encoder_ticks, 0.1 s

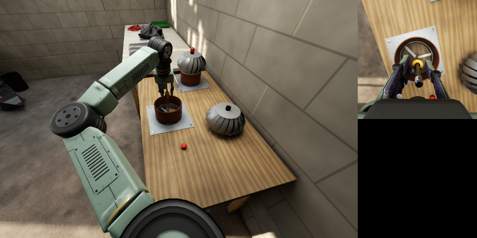R joints -44 95 76 87 94 91 143, 845 -10 935, 26 -5 -96, -12 -99 2, 36. Torso joints 619. Base. Head -6 45. Camera 237 -8 1350, 70 -7 -71, -10 -99 0
1550,3133,2910,3039,3114,3085,3677,36,619,0,0,2048,1980,2564

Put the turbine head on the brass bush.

1550,3133,2910,3039,3114,3085,3677,44,619,0,0,2048,1980,2564
